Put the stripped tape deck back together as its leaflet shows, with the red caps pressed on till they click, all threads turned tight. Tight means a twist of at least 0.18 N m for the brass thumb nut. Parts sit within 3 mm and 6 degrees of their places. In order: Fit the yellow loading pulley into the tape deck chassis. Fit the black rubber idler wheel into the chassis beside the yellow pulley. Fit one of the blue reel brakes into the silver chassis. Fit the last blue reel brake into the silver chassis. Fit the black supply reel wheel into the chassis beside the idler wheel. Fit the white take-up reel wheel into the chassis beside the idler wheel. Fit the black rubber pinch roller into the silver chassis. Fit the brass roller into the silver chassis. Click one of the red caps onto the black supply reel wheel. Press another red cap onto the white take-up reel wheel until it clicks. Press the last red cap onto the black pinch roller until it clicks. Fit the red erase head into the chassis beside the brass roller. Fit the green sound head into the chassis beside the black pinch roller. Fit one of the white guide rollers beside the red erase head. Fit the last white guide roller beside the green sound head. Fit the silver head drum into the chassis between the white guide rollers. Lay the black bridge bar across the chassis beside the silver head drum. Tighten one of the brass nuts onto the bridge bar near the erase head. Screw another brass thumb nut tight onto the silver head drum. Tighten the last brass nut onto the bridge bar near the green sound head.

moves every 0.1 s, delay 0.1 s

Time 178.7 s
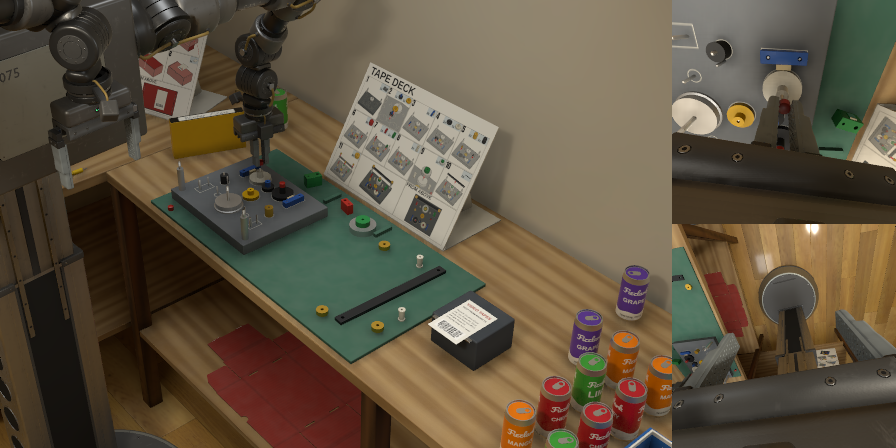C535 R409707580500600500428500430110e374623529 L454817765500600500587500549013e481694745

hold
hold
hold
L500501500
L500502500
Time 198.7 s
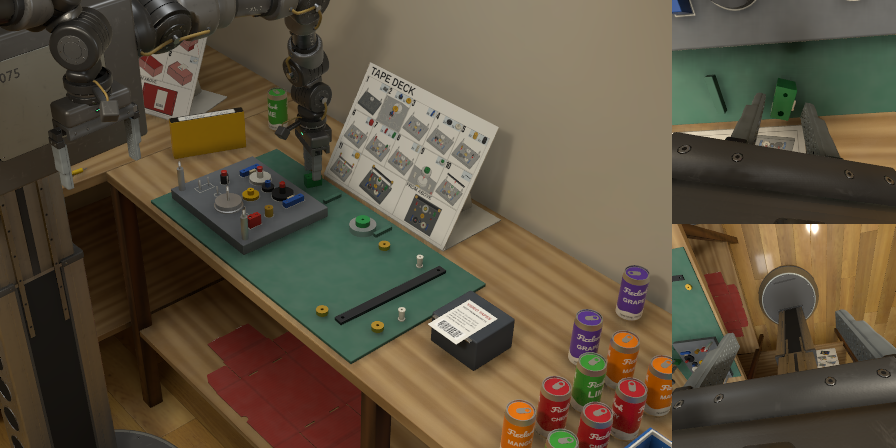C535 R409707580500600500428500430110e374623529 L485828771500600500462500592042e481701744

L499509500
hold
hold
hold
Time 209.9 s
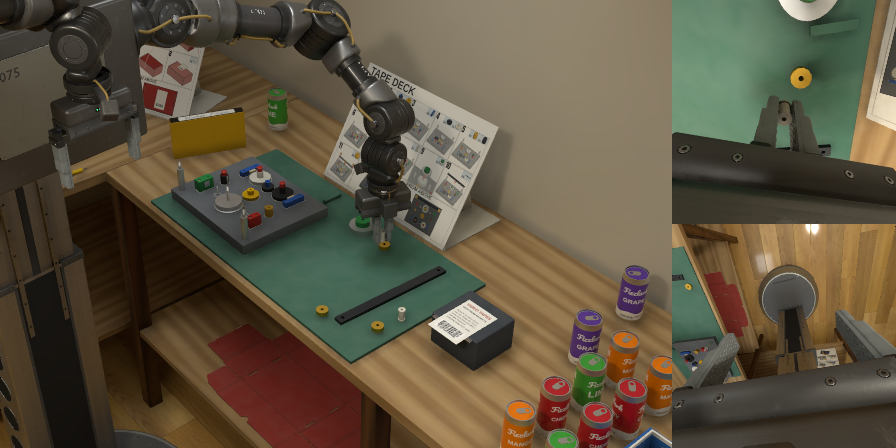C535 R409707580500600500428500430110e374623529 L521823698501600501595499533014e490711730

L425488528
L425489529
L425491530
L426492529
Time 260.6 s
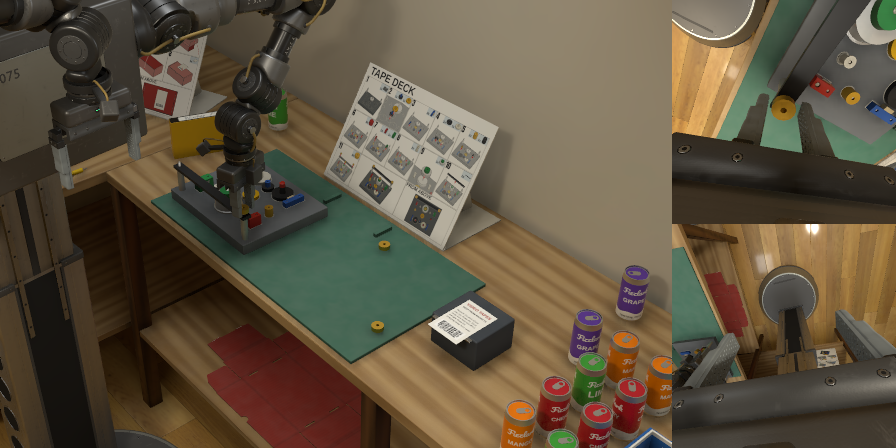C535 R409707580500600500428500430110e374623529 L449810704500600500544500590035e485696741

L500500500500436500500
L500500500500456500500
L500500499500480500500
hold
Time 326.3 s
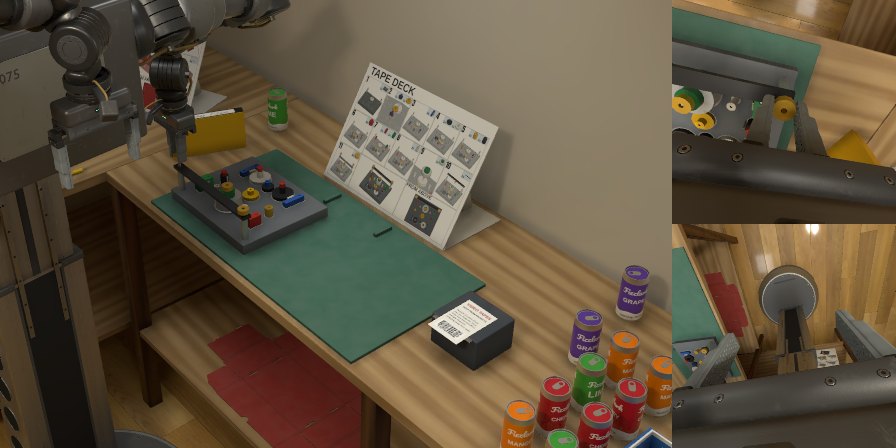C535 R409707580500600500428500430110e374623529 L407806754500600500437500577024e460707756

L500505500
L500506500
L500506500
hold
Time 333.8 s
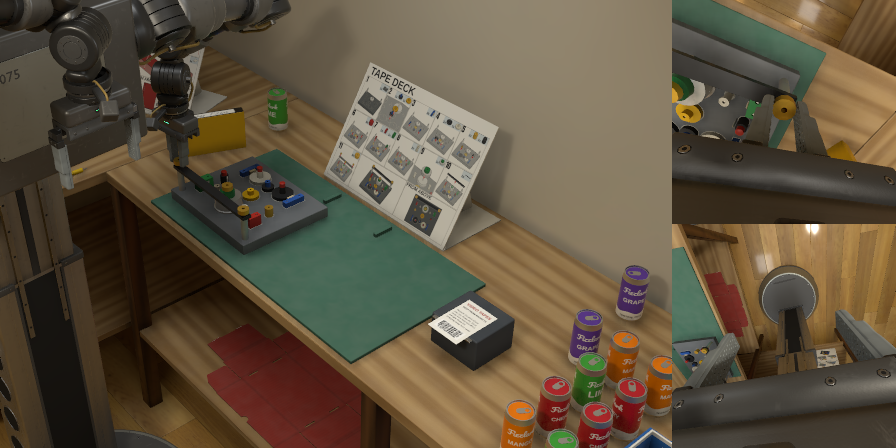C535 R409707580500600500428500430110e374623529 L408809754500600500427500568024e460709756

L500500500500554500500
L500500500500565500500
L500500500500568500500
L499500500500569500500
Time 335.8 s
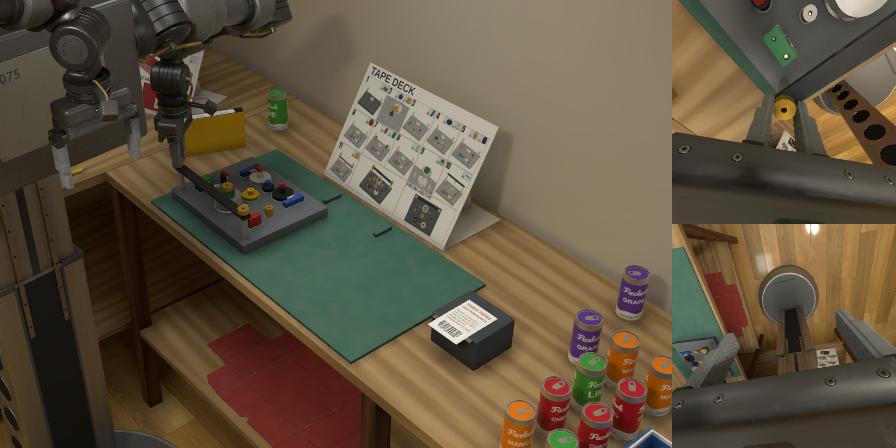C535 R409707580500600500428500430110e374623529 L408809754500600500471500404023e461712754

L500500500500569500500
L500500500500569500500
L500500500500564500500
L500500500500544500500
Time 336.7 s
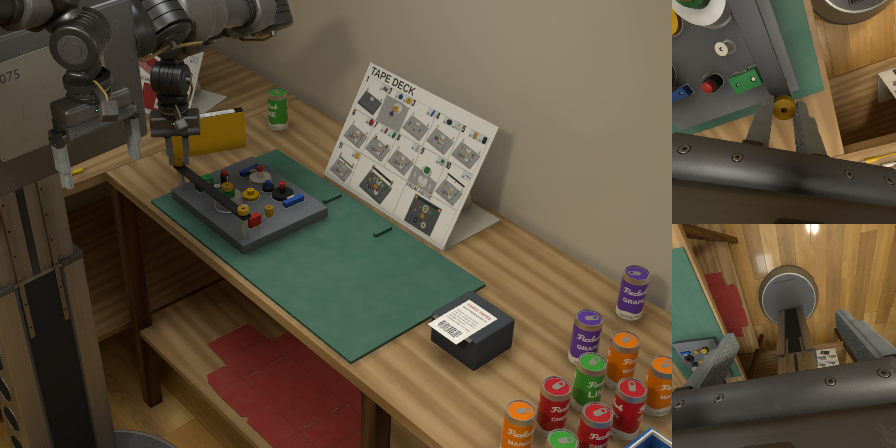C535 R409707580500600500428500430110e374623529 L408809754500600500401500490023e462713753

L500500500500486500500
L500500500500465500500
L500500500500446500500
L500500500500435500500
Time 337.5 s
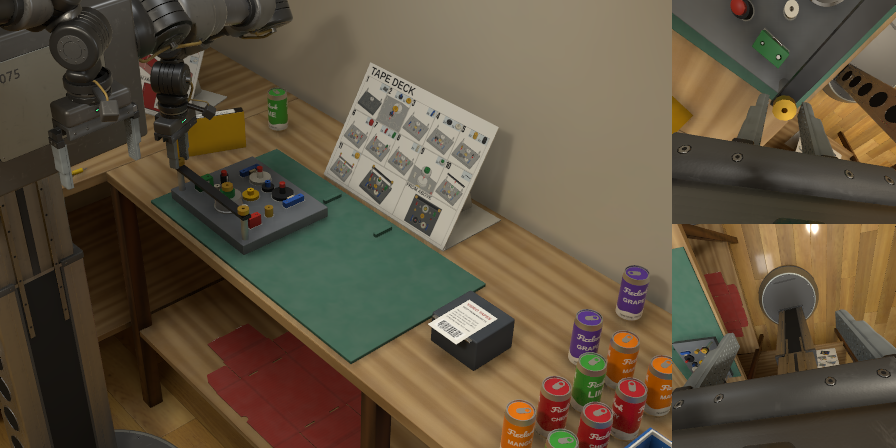C535 R409707580500600500428500430110e374623529 L408809755500600500470500405034e462712754

L500500500500431500500
L500499500500431500500
L500500500500432500500
L499500500500431500500
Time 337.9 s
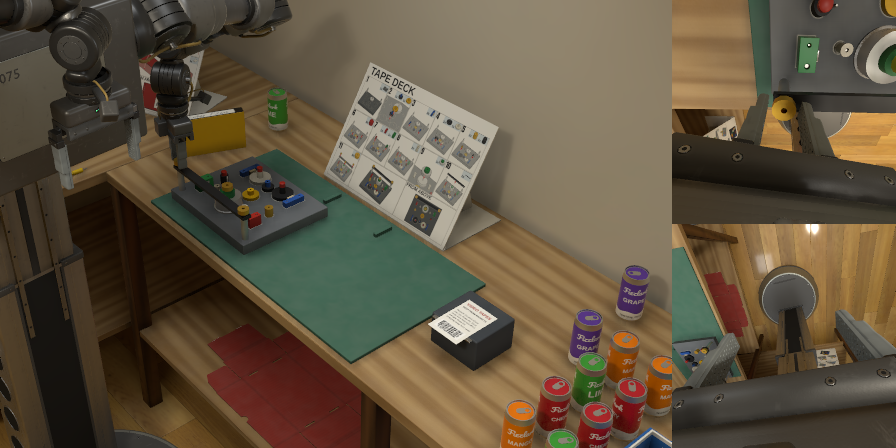C535 R409707580500600500428500430110e374623529 L408809754500600500556500417034e461711754

L500500500500432500500
L500500500500431500500e501500500
L500499500500431500500
L500500499500431500500
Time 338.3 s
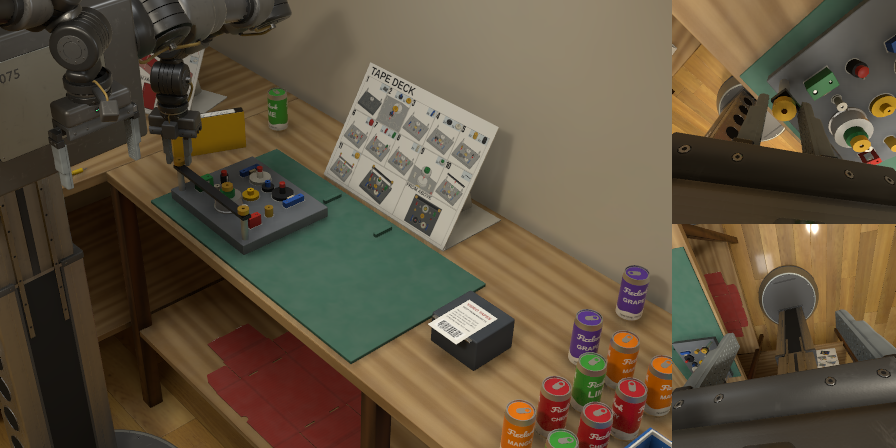C535 R409707580500600500428500430110e374623529 L408810755500600500600500492034e461710755

L500499500500431500500
L500500500500431500500
L499500500500431500500
L500500500500431500500
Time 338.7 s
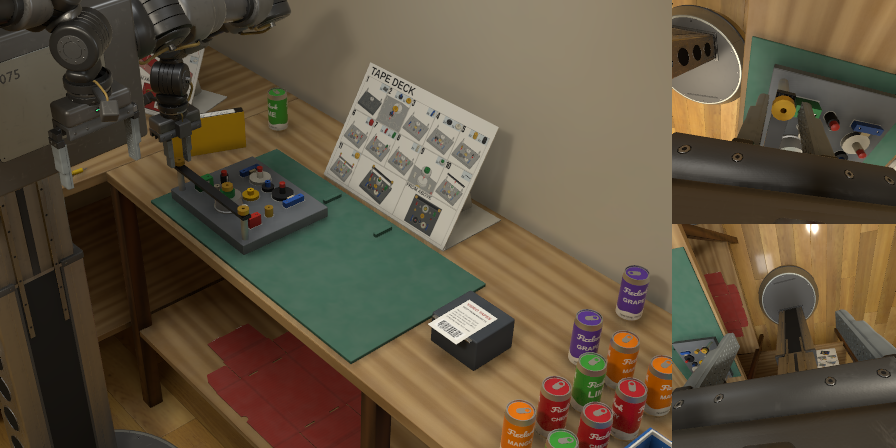C535 R409707580500600500428500430110e374623529 L408809755500600500568500573034e460710755

L500500500500432500500
L500500500500432500500e502501499
L500500500500432500500
L500500500500431500500
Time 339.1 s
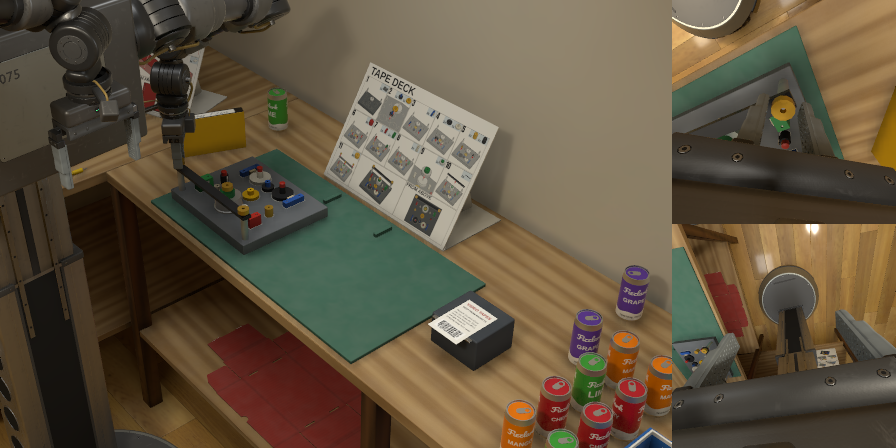C535 R409707580500600500428500430110e374623529 L408810755500600500486500599034e460709756

L500500500500436500500
L500500499500457500500
L500499500500479500500
L500499500
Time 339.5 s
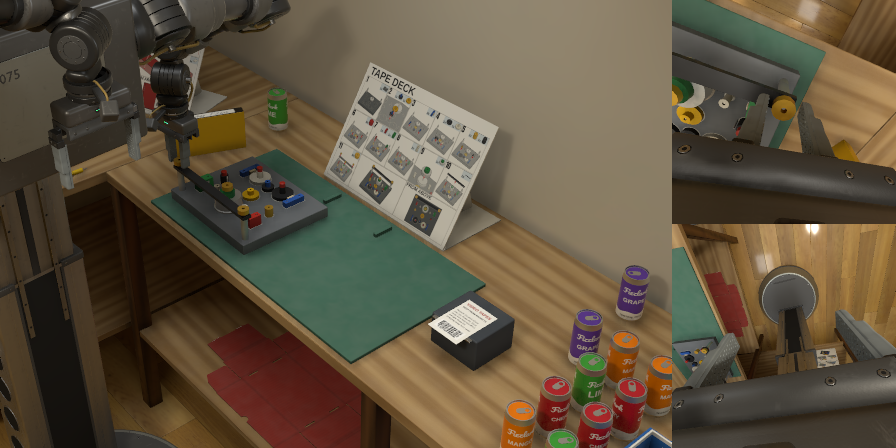C535 R409707580500600500428500430110e374623529 L408810754500600500425500566034e460709756

hold
hold
L500500500500502500466
L499500500500503500500
L499500500500509500500
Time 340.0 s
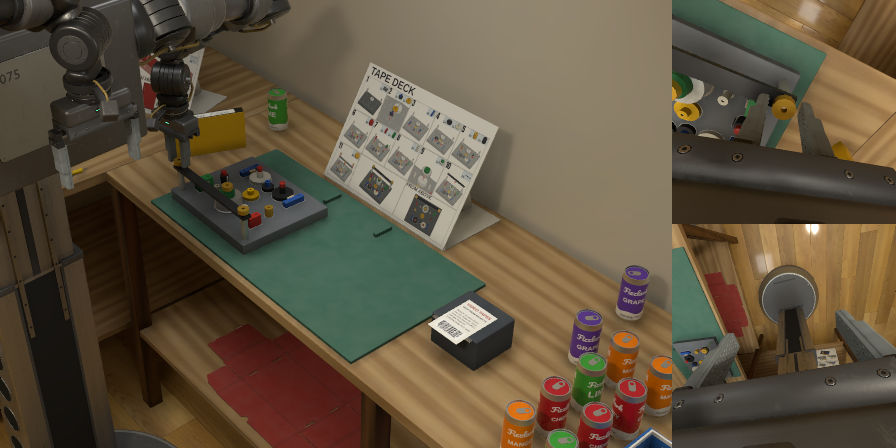C535 R409707580500600500428500430110e374623529 L408809755500600500424500565034e460709756

L500500500500517500500
L499500500500536500500
L499500500500554500500
L499500500500565500500
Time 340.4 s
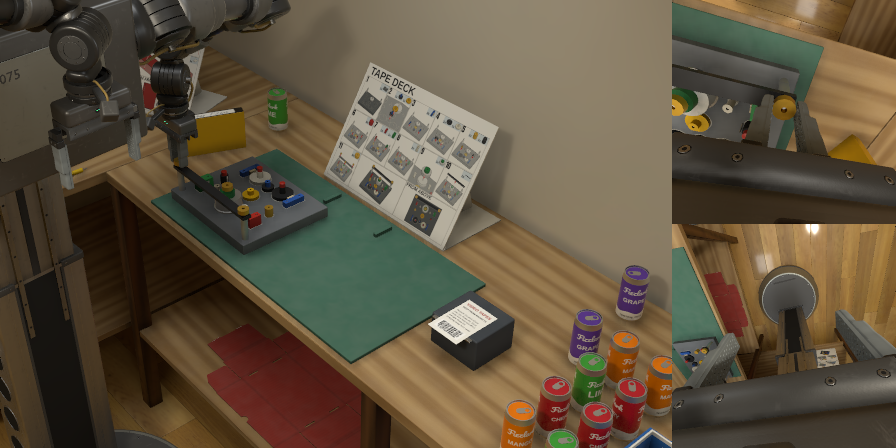C535 R409707580500600500428500430110e374623529 L408809754500600500440500580025e460709756

L499500500500567500500
L499500500500568500500
L499500500500569500500
L499500500500569501500e503504497
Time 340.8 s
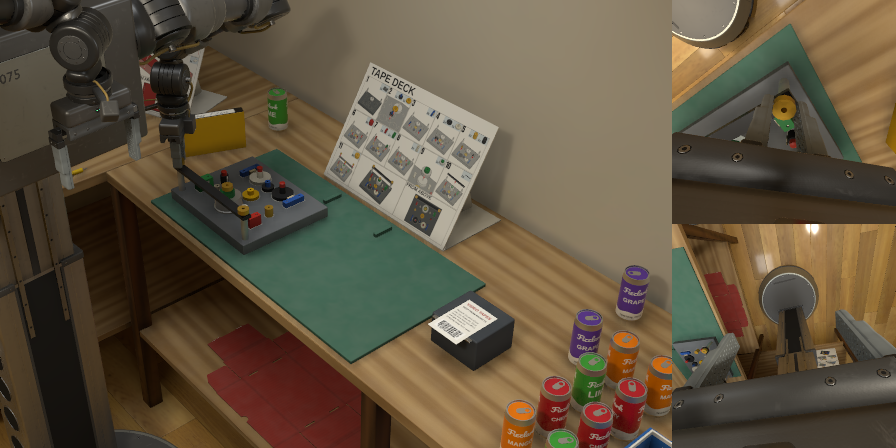C535 R409707580500600500428500430110e374623529 L408810754501600500521500598025e460709756

L499500500500568501500
L500500500500568500500
L500500500500568500500
L500500500500568500500
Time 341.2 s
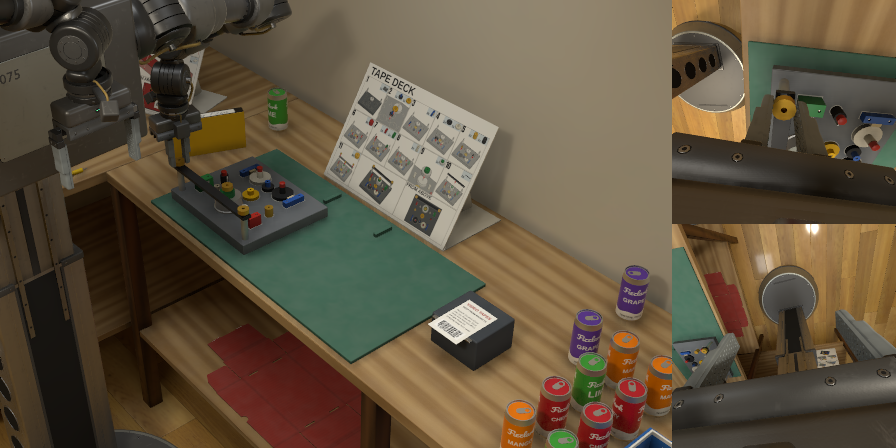C535 R409707580500600500428500430110e374624529 L408810754500600500590500544025e461710755

L500500500500568500500
L500500500500569500500
L500500500500568500500e502505497
L500500500500568500500
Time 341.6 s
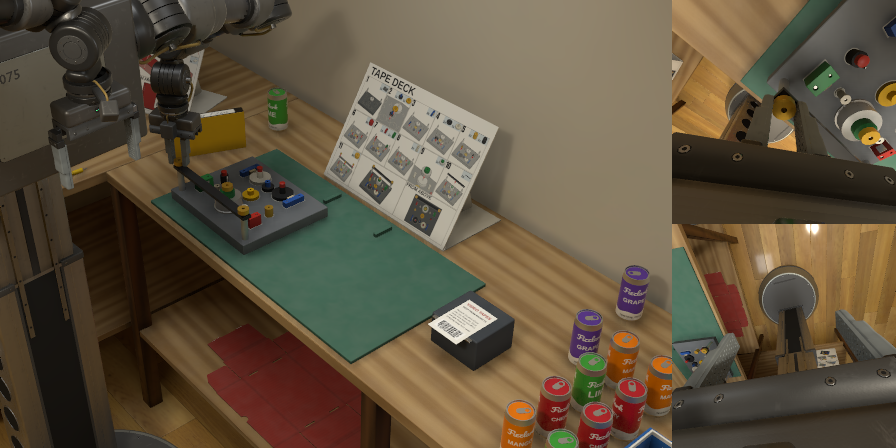C535 R409707580500600500428500430110e374624529 L408810754500600500591500458025e461711755

L500500500500569500500
L500500500500568500500
L500500500500568500500
L500500500500568500500
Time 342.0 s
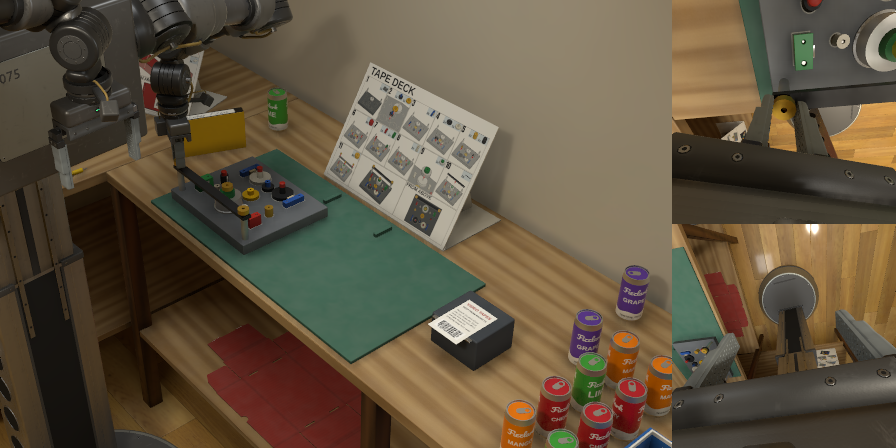C535 R409707580500600500428500430110e374623529 L408810754500600500524500403025e462712754

L500500500500568500500
L500500500500569500500
L500500500500569500500
L500500500500569500500e501505498
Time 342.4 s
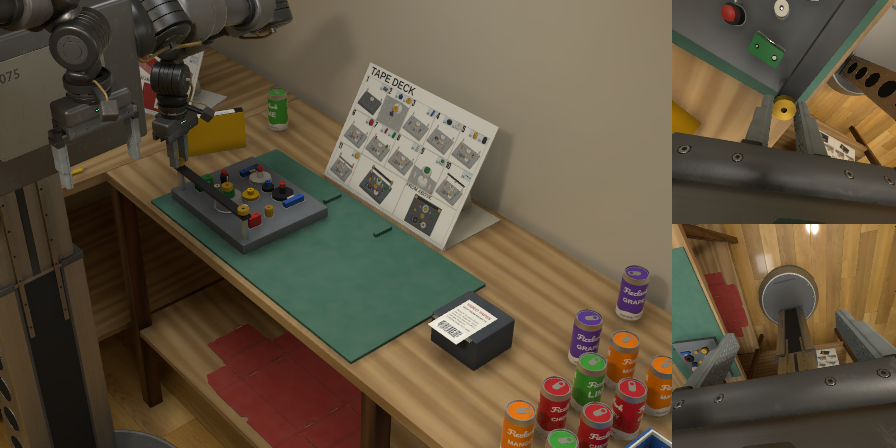C535 R409707580500600500428500430110e374623529 L408810754500600500440500420025e462712754

L500500500500565500500
L500500500500544500500
L500500500500520500500
hold
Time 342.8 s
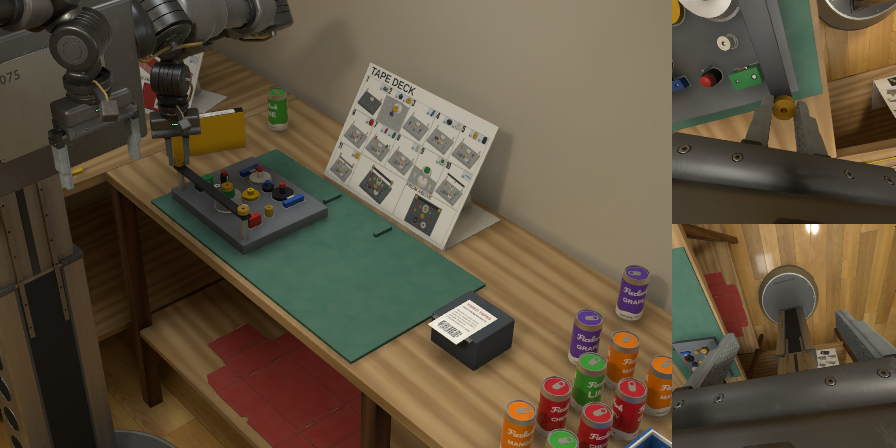C535 R409707580500600500428500430110e374624529 L408810754500600500401500487025e462714753

hold
L500500500500494500510
L500500500500485500500
L500500500500465500500
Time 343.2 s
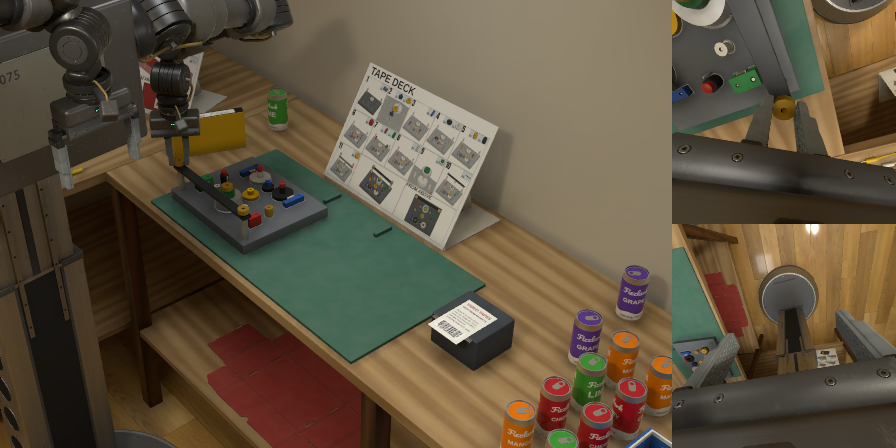C535 R409707580500600500428500430110e374624529 L408810754500600500401500489025e462714753

L499500500500447500500
L500500500500435500500
L500500500500432500500
L500500500500431500500e500499500
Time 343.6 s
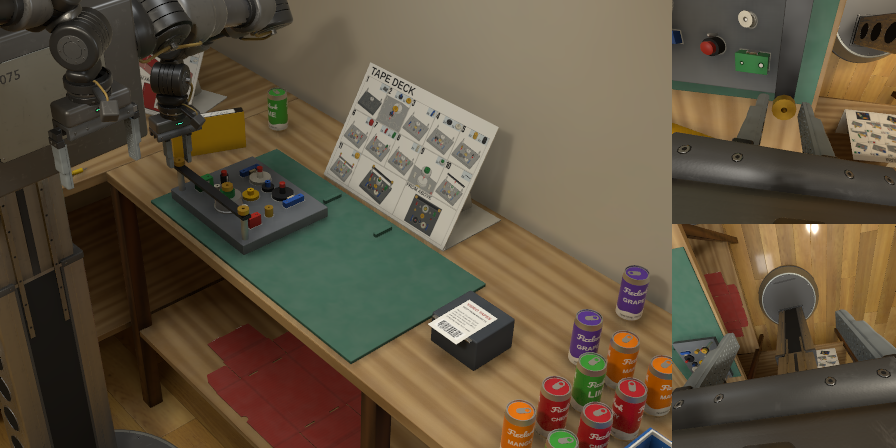C535 R409707580500600500428500430110e374624529 L408810755500600500424500435035e462713754

L499499500500432500500
L500500500500431500500
L500500500500431500500
L500500500501431500500
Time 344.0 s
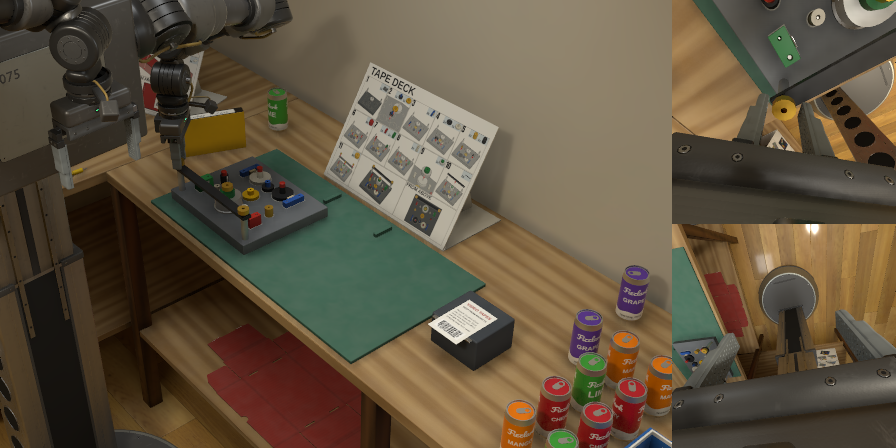C535 R409707580500600500428500430110e374623529 L408810754500600500503500400035e461712754

L500500500501431500500
L500500500500432500500
L500500500500431500500e500500500
L499499500500432500500
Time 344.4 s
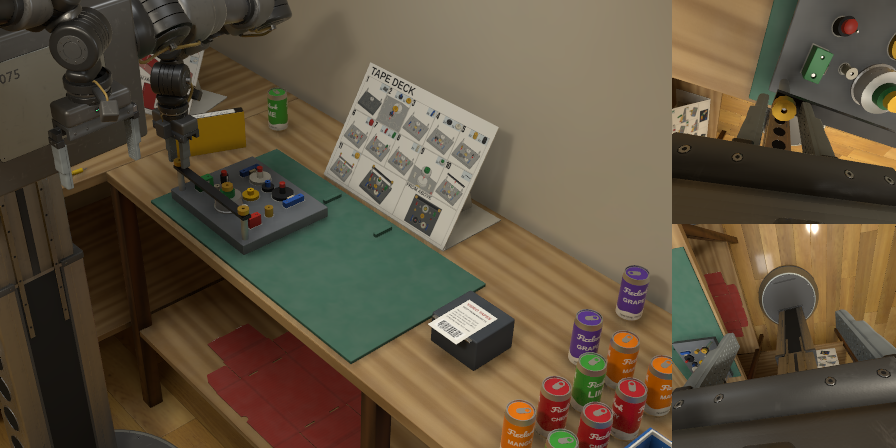C535 R409707580500600500428500430110e374623529 L408810754500600500580500440035e461711755

L500500500500432500500
L500499500500431500500
L500500500500431500500
L500500499500431500500
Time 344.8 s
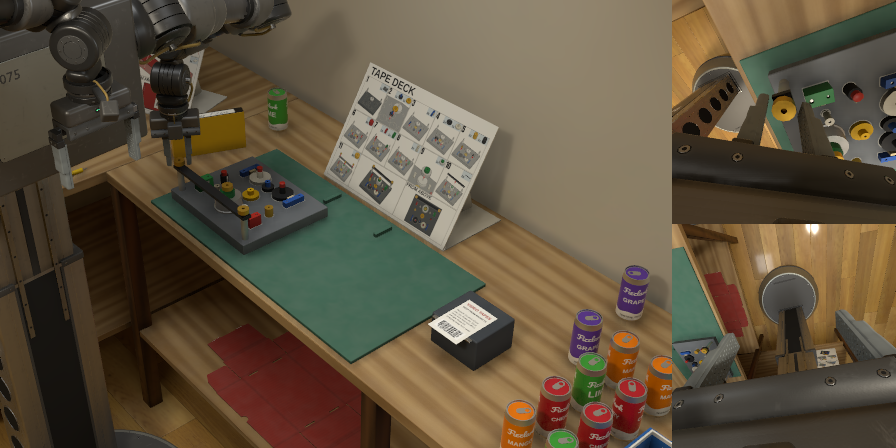C535 R409707580500600500428500430110e374624529 L408810755500600500597500525035e461710755

L500500500500431500500
L500500500500432500500e500500500
L500499500500432500500
L500500499500431500500
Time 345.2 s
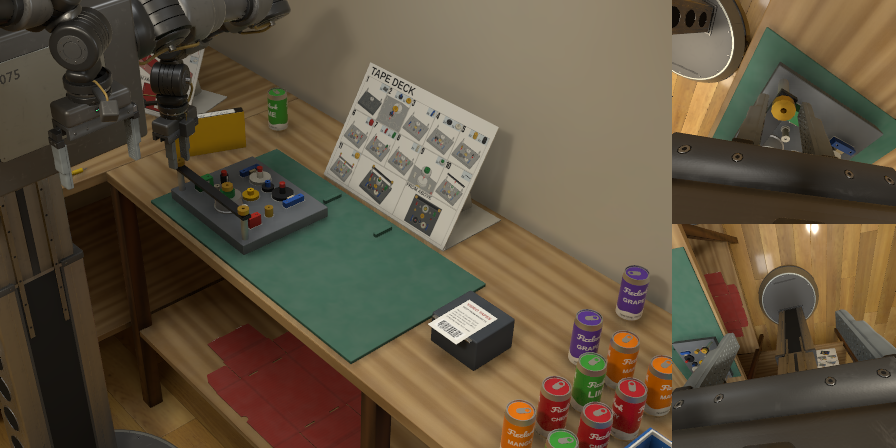C535 R409707580500600500428500430110e374624529 L408810755500600500541500591035e460709756

L500500500500431500500
L500500500500431500500
L499500500500435500500
L499499500500456500500
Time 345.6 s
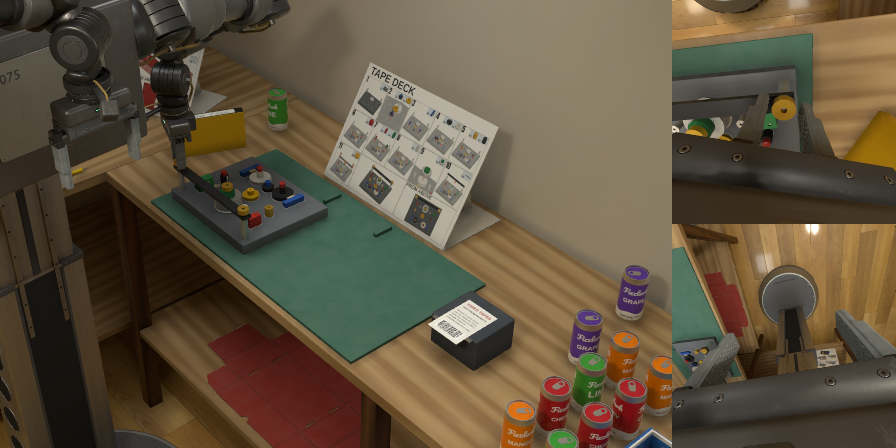C535 R409707580500600500428500430110e374624529 L408810754500600500454500589035e460709756

hold
hold
L500500500500500500500
hold
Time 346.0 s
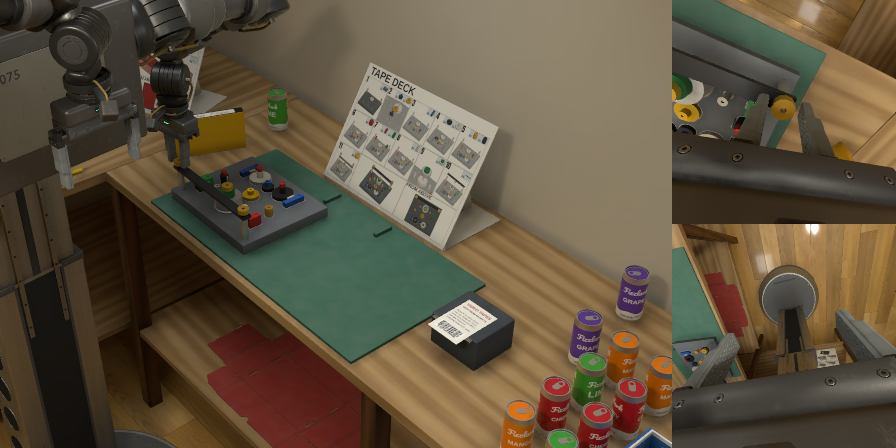C535 R409707580500600500428500430110e374624529 L408810755500600500424500565035e460708756

hold
L500500500500501500466
L500500500500503500500
L500500500500508500500
L500500500500517500500
L500500500500536500500
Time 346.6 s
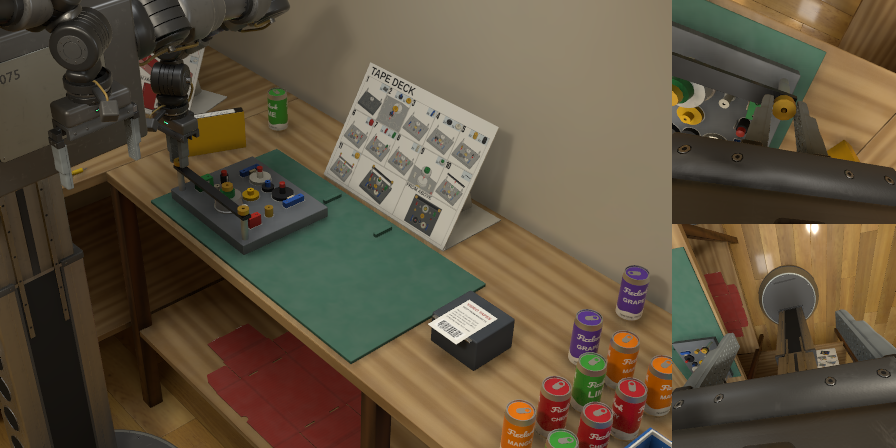C535 R409707580500600500428500430110e374624529 L408810754500600500427500568025e460708756

L499500500500553500500e502504498
L499500500500564500500
L499500500500568500500
L499500500500568500500
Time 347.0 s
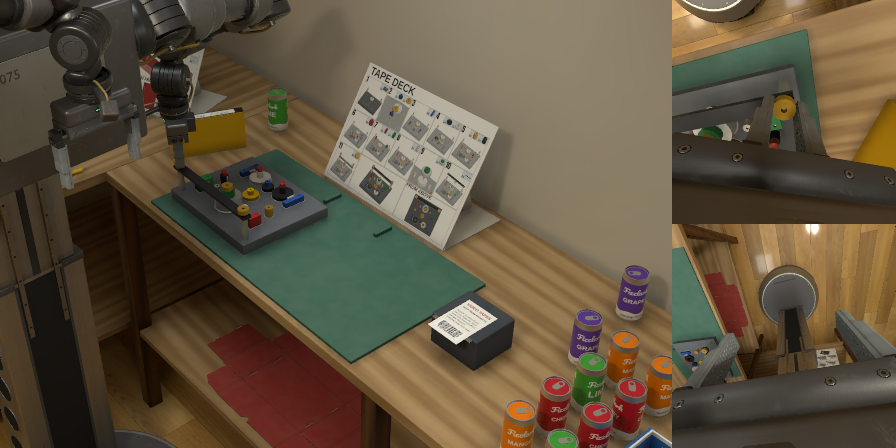C535 R409707580500600500428500430110e374624529 L408810754500600500478500597024e460709756

L499500500500568500500
L499500500500568500500
L499500500500568500500
L499500501500568500500e504505497
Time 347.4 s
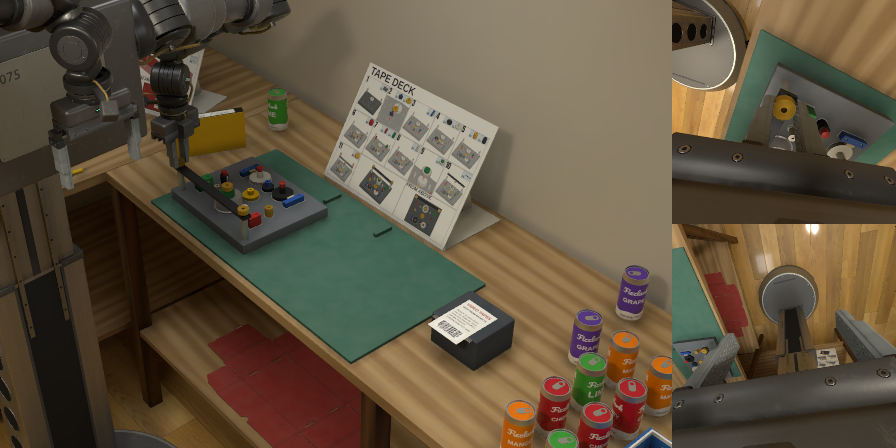C535 R409707580500600500428500430110e374624529 L408810754500600500562500579023e460710756

L499500501500568500500
L500500501500568500500
L500500501500568500500
L500500501500568500500
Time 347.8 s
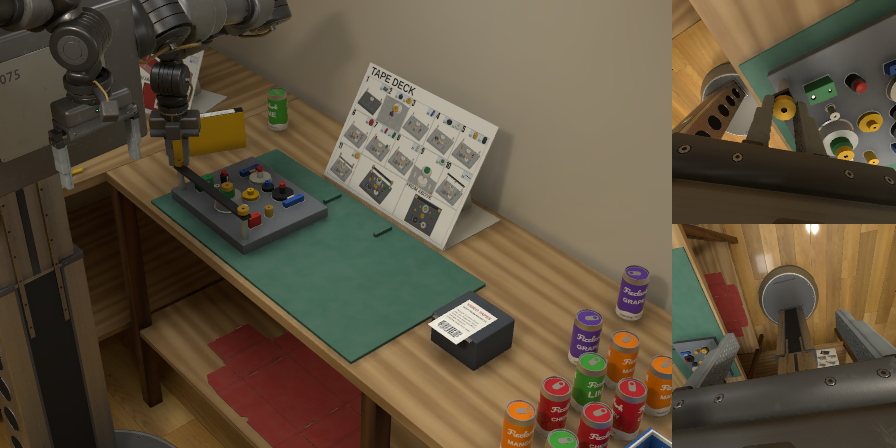C535 R409707579500600500428500430110e374624529 L408810754500600500600500501023e461711755

L500500501500568500500
L500500501500568500500
L500500501500568500500
L500500501500568500500
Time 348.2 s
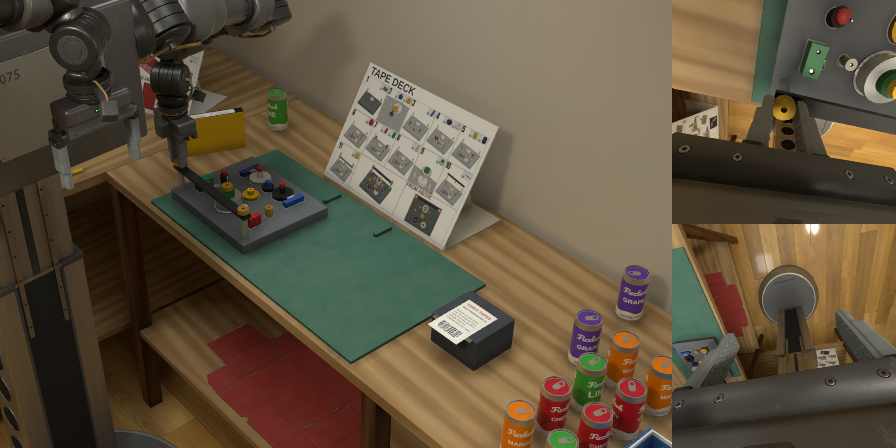C535 R409707580500600500428500430110e374624529 L408810754500600500564500423023e461712755

L500500501500569500500
L500500500500568500500e502504497
L500500500500568500500
L500500500500568500500
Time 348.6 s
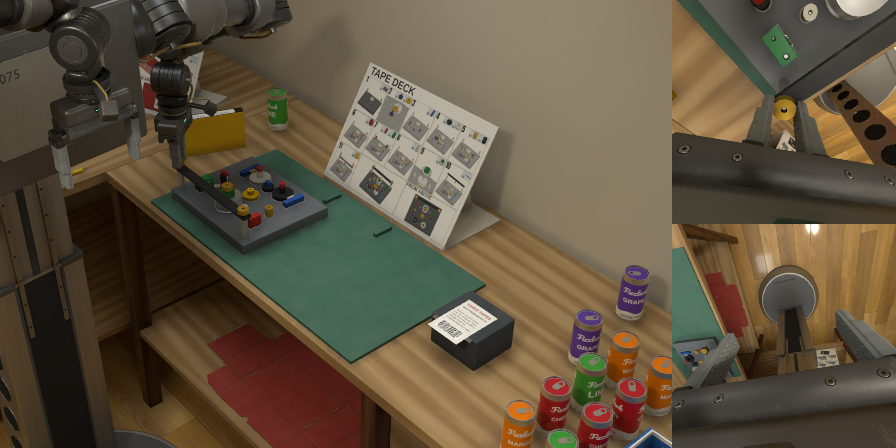C535 R409707580500600500428500430110e374623529 L408810754500600500481500402023e461712754

L500500500500569500500
L500500500500568500500
L500500500500564500500
L500500500500544500500
